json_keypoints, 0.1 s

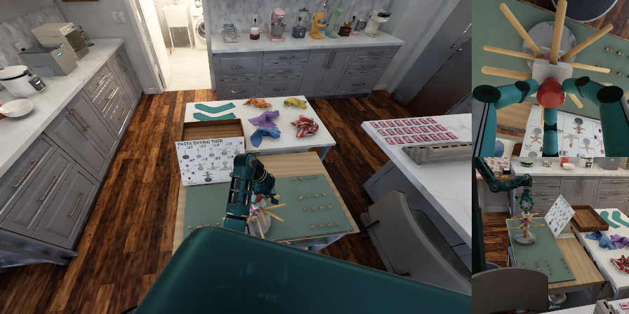R 43 -445 308, 1 0 -100, 99 16 1, 35, tips 0 -26 152, 23 13 152, -22 13 152. Base. Head -75 50. Camera 50 -75 1003, 16 -62 -77, -97 -25 0
{"arm": {"points": [41.5, -445.2, 428.3, 15.2, -449.1, 308.0, 69.8, -440.3, 308.5], "thumb": [0.0, -26.0, 151.7], "index": [22.7, 13.1, 152.5], "middle": [-22.2, 12.8, 151.8]}, "base": [0.0, 0.0, 0.000], "head": [-1.314, 0.872]}

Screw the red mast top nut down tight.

{"arm": {"points": [41.6, -444.8, 428.2, 19.9, -461.4, 307.9, 64.6, -426.3, 308.4], "thumb": [0.0, -27.0, 151.4], "index": [22.7, 12.5, 151.5], "middle": [-23.5, 13.4, 151.1]}}
